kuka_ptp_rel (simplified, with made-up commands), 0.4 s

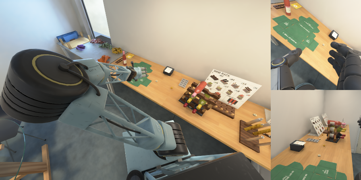R joints -78 43 -76 134 -16 -2 136, 664 -7 334, 63 -47 -62, -31 -88 35, 92, tips 0 -59 176, 30 56 178, 0 56 178, -30 56 178. Torso joints 577. Base. Camera 14 186 922, 61 -14 -78, -23 -97 0

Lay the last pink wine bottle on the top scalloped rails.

PTP_REL {A1 -0.10, A2 -0.02, A3 -0.09, A4 0.07, A5 0.00, A6 -0.02, A7 0.00}
SET_base({forward 100.3, left -0.2, turn_left -0.26})
